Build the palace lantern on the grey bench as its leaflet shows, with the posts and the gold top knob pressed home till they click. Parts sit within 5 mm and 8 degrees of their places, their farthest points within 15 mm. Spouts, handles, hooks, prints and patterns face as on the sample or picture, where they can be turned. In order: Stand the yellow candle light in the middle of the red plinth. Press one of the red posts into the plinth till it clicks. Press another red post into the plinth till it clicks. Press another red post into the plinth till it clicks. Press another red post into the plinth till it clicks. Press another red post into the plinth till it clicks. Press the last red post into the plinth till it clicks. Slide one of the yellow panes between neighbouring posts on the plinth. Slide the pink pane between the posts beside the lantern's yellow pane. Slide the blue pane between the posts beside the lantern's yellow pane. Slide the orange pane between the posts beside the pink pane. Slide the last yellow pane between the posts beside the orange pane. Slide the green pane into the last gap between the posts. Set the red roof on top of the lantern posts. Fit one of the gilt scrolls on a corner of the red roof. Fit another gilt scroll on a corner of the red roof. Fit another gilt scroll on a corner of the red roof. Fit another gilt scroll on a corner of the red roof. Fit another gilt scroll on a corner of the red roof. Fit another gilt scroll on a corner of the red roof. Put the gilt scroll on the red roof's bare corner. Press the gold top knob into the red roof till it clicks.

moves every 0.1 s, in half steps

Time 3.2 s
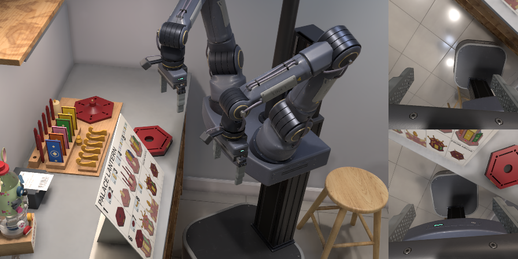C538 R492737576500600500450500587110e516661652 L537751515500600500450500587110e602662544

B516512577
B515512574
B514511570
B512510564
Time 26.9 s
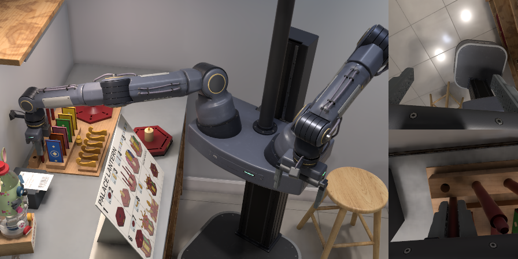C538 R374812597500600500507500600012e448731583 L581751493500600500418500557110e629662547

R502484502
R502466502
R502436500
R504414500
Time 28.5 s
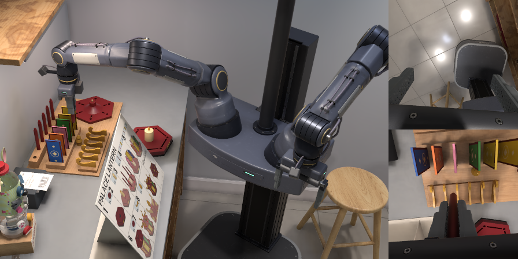C538 R406774610499600500507500600012e471693575 L581751493500600500418500557110e629662547

R596534540e539472488
R596540540e533478490
R598542540e528478498
R598542540e524478503
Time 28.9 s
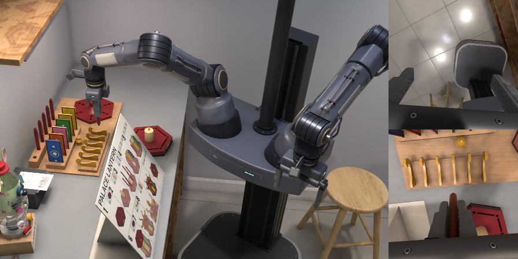C538 R427783619500600500507500600012e478687573 L581751493500600500418500557110e629662547

R598542540e517480509
R594544540e507482516
R586552537e493488524
R574560533e476496529
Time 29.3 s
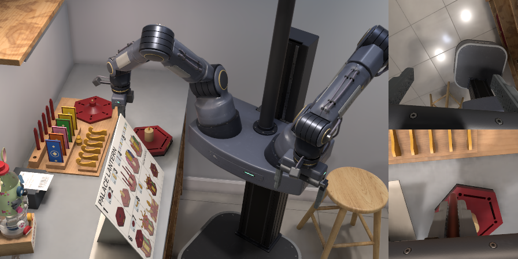C538 R447794627500600500507500600012e480683577 L581751493500600500418500557110e629662547

R549562521e462508528
R527560512
R510544507
R504524502
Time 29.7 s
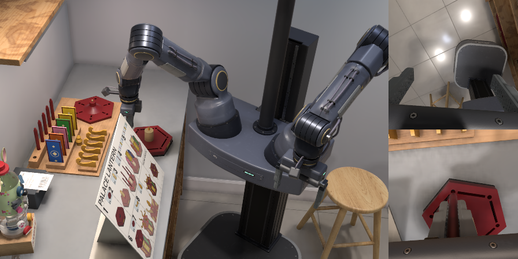C538 R452805629500600500507500600012e472686583 L581751493500600500418500557110e629662547

R502508500
hold
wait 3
R500500502
hold
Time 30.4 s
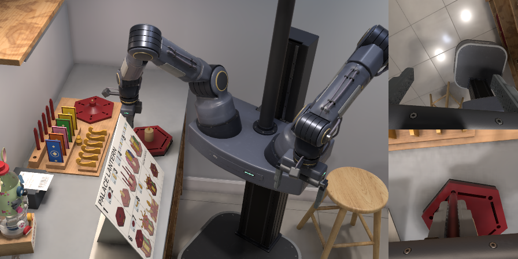C538 R452806629500600500507500600012e471687583 L581751493500600500418500557110e629662547

R500500500
hold
hold
hold
R502502502
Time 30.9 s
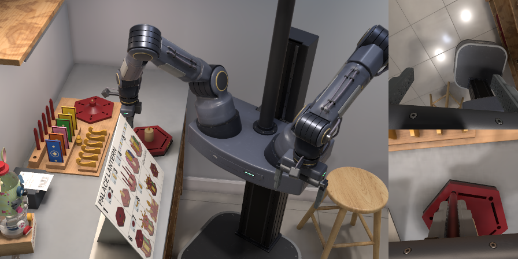C538 R452806629500600500507500600012e471687583 L581751493500600500418500557110e629662547

R502504502
R502508502
R502512502
R500516502
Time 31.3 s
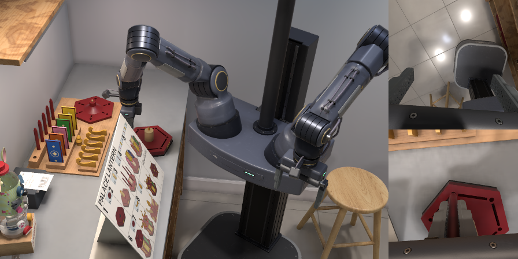C538 R452808629500600500507500600012e469688584 L581751493500600500418500557110e629662547

R500520502
R502524502
R502528500
R500524500
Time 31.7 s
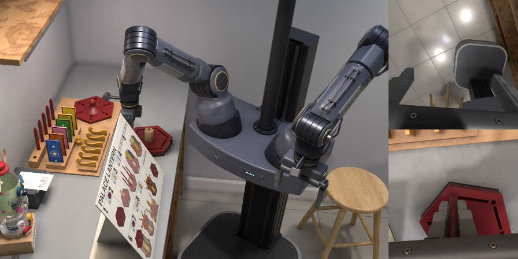C538 R452810629500600500508500600012e467689585 L581751493500600500418500557110e629662547

R500520500500500498500
R500512500
R502504500500500500500
R502502502
